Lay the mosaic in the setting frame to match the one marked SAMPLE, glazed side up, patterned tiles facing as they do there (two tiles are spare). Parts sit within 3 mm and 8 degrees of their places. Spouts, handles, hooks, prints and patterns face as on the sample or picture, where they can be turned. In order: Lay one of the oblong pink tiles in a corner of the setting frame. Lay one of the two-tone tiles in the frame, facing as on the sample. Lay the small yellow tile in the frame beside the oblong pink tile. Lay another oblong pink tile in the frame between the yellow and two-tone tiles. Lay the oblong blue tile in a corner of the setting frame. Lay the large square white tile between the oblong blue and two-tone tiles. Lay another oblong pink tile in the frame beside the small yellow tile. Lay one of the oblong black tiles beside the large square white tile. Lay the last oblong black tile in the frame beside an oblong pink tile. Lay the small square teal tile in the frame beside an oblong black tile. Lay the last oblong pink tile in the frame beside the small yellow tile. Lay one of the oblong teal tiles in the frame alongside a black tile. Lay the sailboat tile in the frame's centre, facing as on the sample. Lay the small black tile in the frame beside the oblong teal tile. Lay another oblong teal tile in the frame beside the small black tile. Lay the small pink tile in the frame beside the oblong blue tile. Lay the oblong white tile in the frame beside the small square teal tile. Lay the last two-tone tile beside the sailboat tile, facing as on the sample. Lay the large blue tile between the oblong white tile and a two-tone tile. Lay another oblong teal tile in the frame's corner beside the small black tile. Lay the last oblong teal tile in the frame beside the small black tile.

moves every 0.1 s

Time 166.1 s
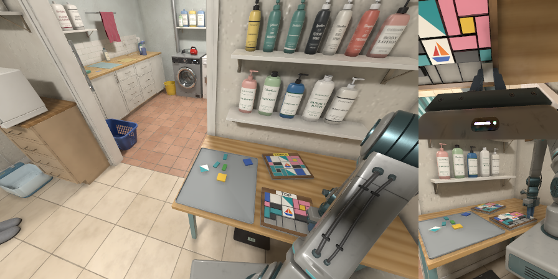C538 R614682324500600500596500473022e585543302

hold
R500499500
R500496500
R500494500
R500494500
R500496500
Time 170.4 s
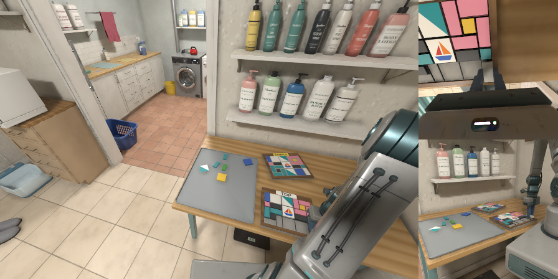C538 R614680324500600500596500473022e584542301

R499505500
R500506500
R500506500
hold
R500502500
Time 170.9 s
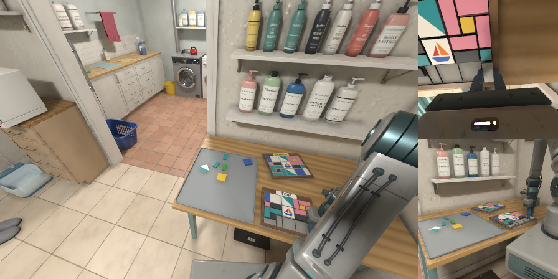C538 R614682324500600500596500473022e585543302

hold
hold
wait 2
R499500500
hold
hold
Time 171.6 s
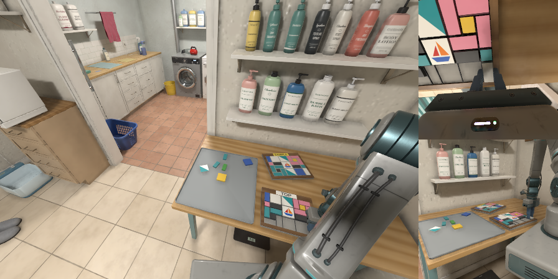C538 R613683324500600500596500473022e585543302

R500500500500501500500
hold
hold
R500500500500500500510
R500500500500500500506
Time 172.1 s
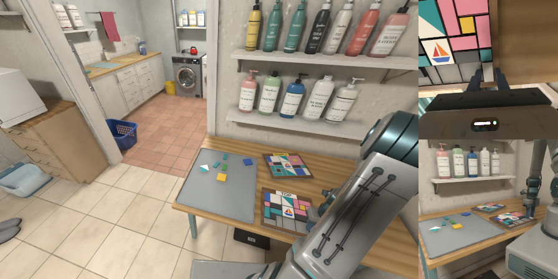C538 R613683324500600500596500472030e585543302

hold
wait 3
R500493500
R498487502500499500534
R489485509
R477489517500498500500
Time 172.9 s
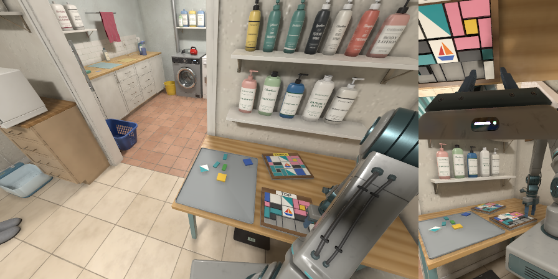C538 R612679325500600500596500473062e582541301

R466492526500497500500
R459494530500496500500
R456495533500495500500
R455497533500495500500
R455497533500494500500
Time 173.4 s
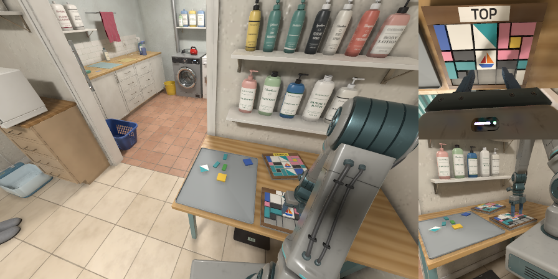C538 R592676340500600500598499480062e568538308

R455498533500494501500
R455498534500495501500
R456499534500495500500
R455499533500494500500
R455499533501494500500e473505515
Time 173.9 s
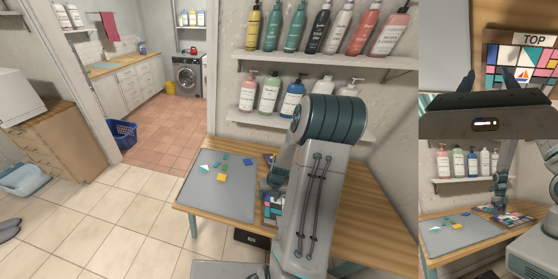C538 R570675356501600499600499490062e555540315

R456499533501495501500e473507515
R455500533500495501500e474509515
R456501533500495500500e477510514
R456501533500494500500e477511514
R456501533500494500500e478512515
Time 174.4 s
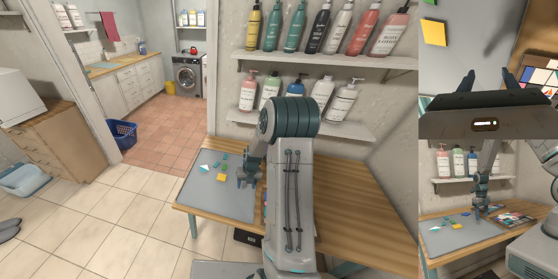C538 R547675373500600500600500499062e541544323

R455501533500494500500e478513515
R455501533501495500500e478514515
R456501532501495501500e478516515
R456502532500494501500
R456503533500494500500
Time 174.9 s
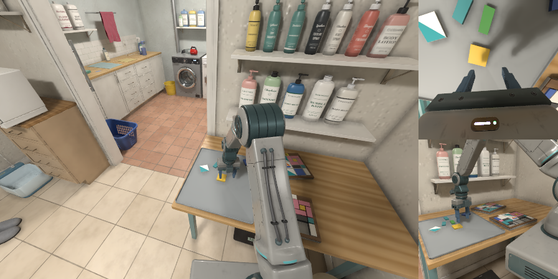C538 R524676390500600500600500509062e530552330

R455504533500495500500
R456504533501495500500
R459505531501494500500
R462505529500494500500
R468506523500495501500
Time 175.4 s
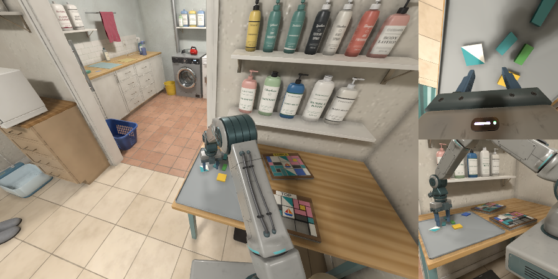C538 R503678406501600499598499519062e519565338

R476506518501497501500
R484506512501498500500
R490505507
R496503504
hold
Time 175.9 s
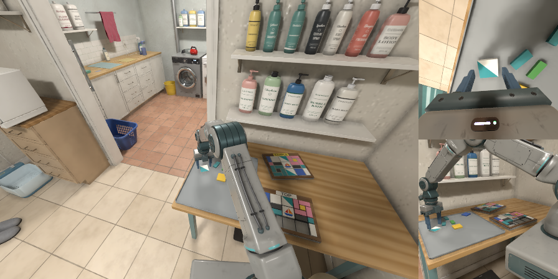C538 R495681412501600500597499522062e515572342

hold
hold
hold
R500505499500499500500
R501510499
R501513499
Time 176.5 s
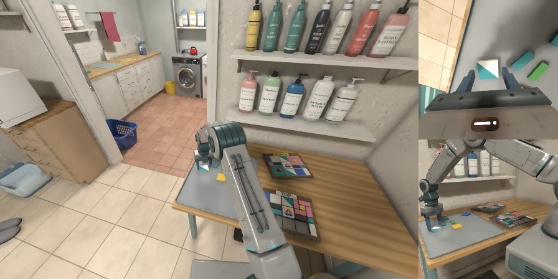C538 R495683411501600500597499523062e515573342

R500511500
R500507500
R500503500
R500501500
R500500500500500501483
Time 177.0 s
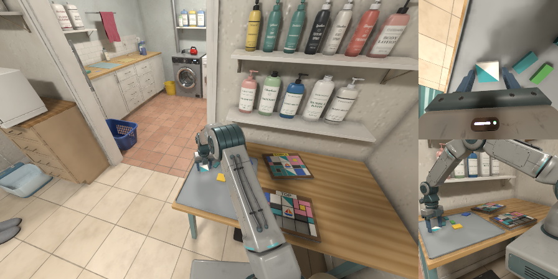C538 R495686411500600500597500523062e515575343

R500500500
R501500500500500500500
R500500500
hold
R500500500500500500495
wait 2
R500492500
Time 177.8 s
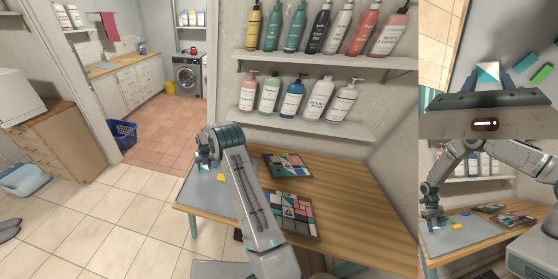C538 R495686411500600500597500523049e515575343

R502485499
R510481492500501500500
R520484483500502500500
R531486474500504500500
R538489468500505500500
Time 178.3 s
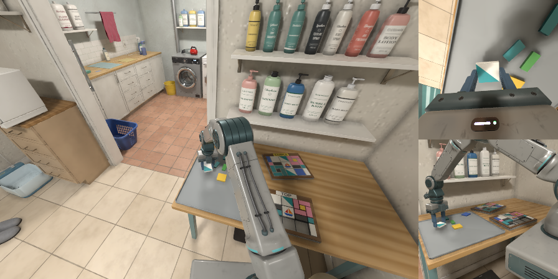C538 R502679406500600500598500521049e519565338

R541492465499506500500
R542494464499506500500
R542495464500506500500
R542496464500507500500
R542497465499507500500
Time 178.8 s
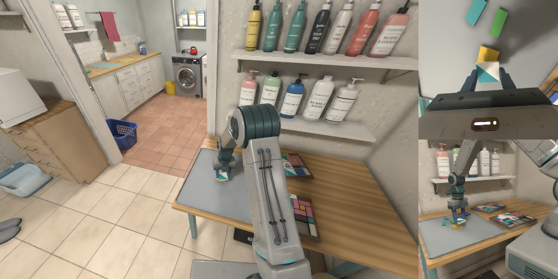C538 R523676387500600501600500510049e530551329

R542498465499507499500
R542498465500506499500
R542498464500506500500
R542499464500506500500
R542499465499507500500
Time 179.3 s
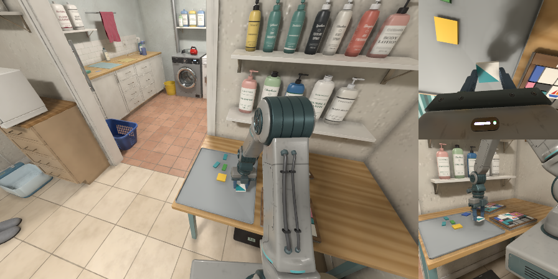C538 R544675369500600500600500498049e541543320

R541500465499507500500
R542500464500507500500
R542501464500506500500
R542501464500506499500
R542502465499506499500
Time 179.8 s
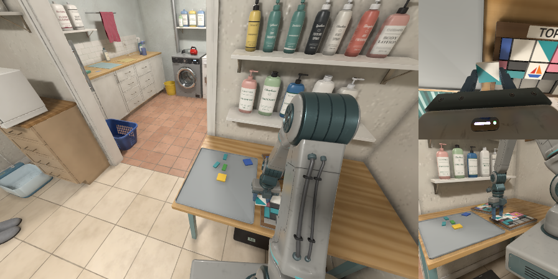C538 R566675351500600500599500487049e553538313

R542503465500507500500
R541504466500507500500
R539505467500506500500
R533506472499505499500
R527506477500504500500
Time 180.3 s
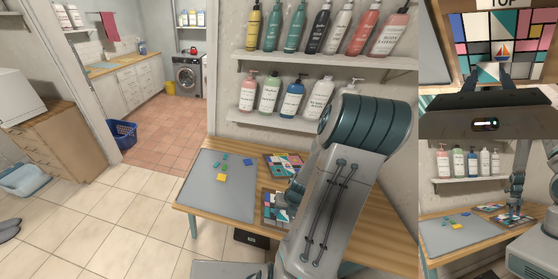C538 R585677335500600500597500476049e565537307

R518506484500503500500
R511505490
R505504496
R503502498
hold
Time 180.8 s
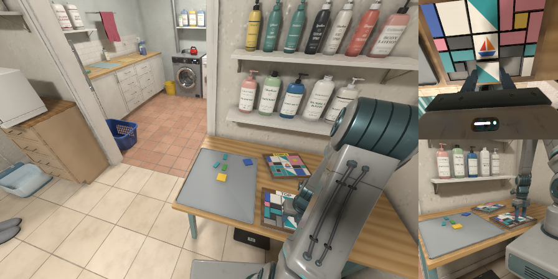C538 R591680330500600500596500473049e571538306

R500500500
hold
hold
hold
R500503500
R499507501
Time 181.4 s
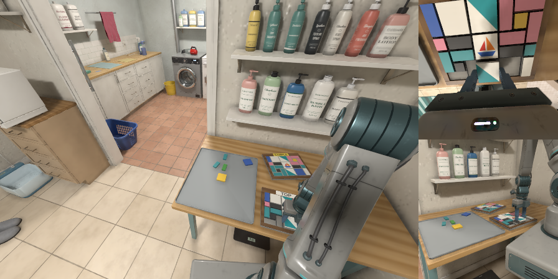C538 R591680330500600500596500474049e571539306

R499509501
R499508501
R500505500
hold
hold
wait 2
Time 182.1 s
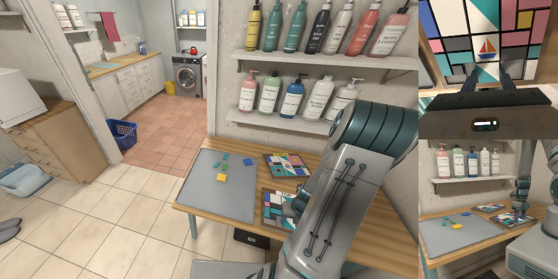C538 R591683330500600500596500474049e573541309

R500501500500501500510
R500501500500501500506
hold
R500500500
hold
